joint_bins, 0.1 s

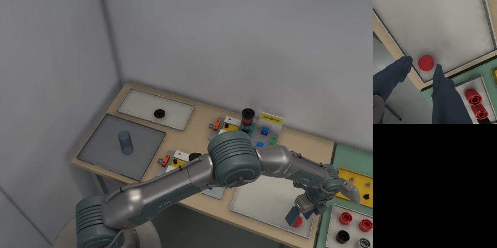R joints 45 55 78 0 48 79, 499 -460 52, -1 2 -100, 83 -56 -2, 50. Torso joints 249. Base. Camera -148 -421 1261, 50 35 -79, 55 -84 -2

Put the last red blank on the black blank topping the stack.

128 128 128 128 128 128 142 128 128 128 128
